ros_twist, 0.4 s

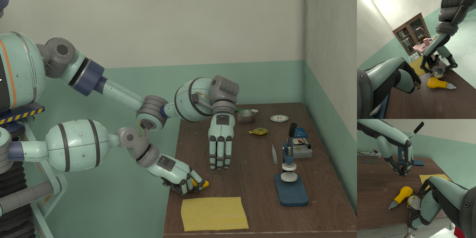R 577 268 4, -14 39 -91, 94 33 0, 30, tips 18 16 107, 17 78 107, 6 44 67, -10 42 59. L 605 355 56, 6 -19 -98, -70 69 -18, 0, tips 15 -44 123, 21 -54 126, 4 -52 125, -12 -51 122. Camera 1538 -554 680, -71 61 -35, 66 75 -6

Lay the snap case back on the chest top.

right_twist: {linear: {x: 0.001, y: -0.009, z: 0.001}, angular: {x: 0.00, y: 0.00, z: 0.00}}
right_gripper: {position: 0.030}
right_thumb: {thumb_x: 0.000, thumb_y: 0.000, thumb_z: 0.000}
right_index: {index_x: -0.003, index_y: 0.002, index_z: 0.000}
right_middle: {middle_x: 0.000, middle_y: -0.001, middle_z: 0.009}
right_ring: {ring_x: 0.000, ring_y: -0.006, ring_z: 0.013}
left_twist: {linear: {x: 0.000, y: 0.000, z: 0.000}, angular: {x: 0.00, y: 0.00, z: 0.00}}
left_gripper: {position: 0.000}
left_thumb: {thumb_x: 0.000, thumb_y: 0.000, thumb_z: 0.000}
left_index: {index_x: 0.000, index_y: 0.000, index_z: 0.000}
left_middle: {middle_x: 0.000, middle_y: 0.000, middle_z: 0.000}
left_ring: {ring_x: 0.000, ring_y: 0.000, ring_z: 0.000}
